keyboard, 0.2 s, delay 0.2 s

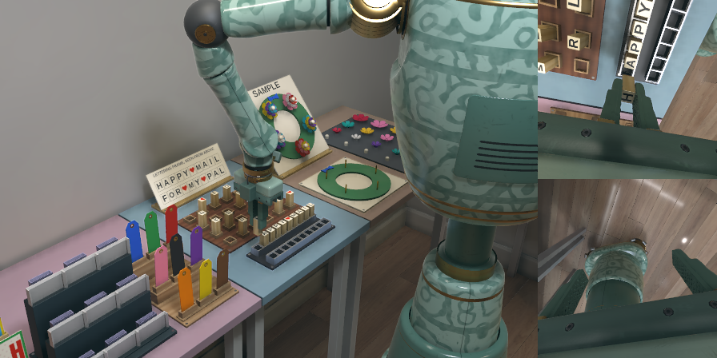R 634 838 1532, 0 100 0, 99 0 -10, 110. L -17 834 1294, 0 100 0, 75 0 -66, 15. Base. Camera 924, 0 49 87, 100 -1 0

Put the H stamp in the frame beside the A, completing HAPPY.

L> f5 w1 x15
